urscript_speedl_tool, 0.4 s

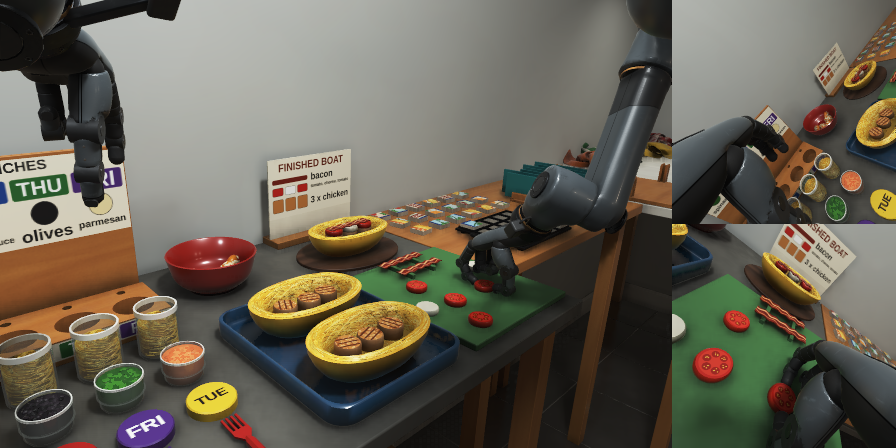R 268 381 806, 0 100 0, -51 0 86, 17, tips 17 22 107, 26 68 109, 6 44 70, -13 41 62. L -214 93 446, -6 98 16, 29 17 -94, 75, tips 17 -1 124, 28 -93 125, 6 -92 125, -13 -40 66. Base. Camera 392, 0 31 95, 100 -1 0

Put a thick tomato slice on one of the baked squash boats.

speedl(in_tool([0.000, 0.000, -0.059, 0.00, 0.00, 0.00]), a=5) # right
rq_move(252) # right
set_thumb([-0.001, 0.003, 0.000]) # right
set_index([0.000, -0.003, -0.003]) # right
set_middle([0.000, 0.000, -0.011]) # right
set_ring([0.000, 0.001, -0.009]) # right
speedl(in_tool([0.000, 0.000, 0.000, 0.00, 0.00, 0.00]), a=5) # left
rq_move(56) # left
set_thumb([0.000, 0.000, 0.000]) # left
set_index([0.000, 0.000, 0.000]) # left
set_middle([0.000, 0.000, 0.000]) # left
set_ring([0.000, 0.000, 0.000]) # left
set_base([0.000, 0.000, 0.000])
